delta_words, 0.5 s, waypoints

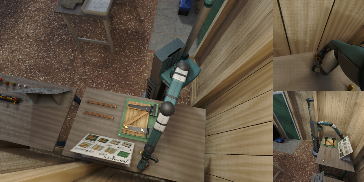R 53 1357 -126, 25 91 -34, -81 0 -59, 9, tips 18 30 106, 17 65 108, 6 43 74. Base. Camera 2198, -1 92 38, 100 1 0

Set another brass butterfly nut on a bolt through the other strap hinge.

R down 7 open 1i500500500m500500500 B500500500
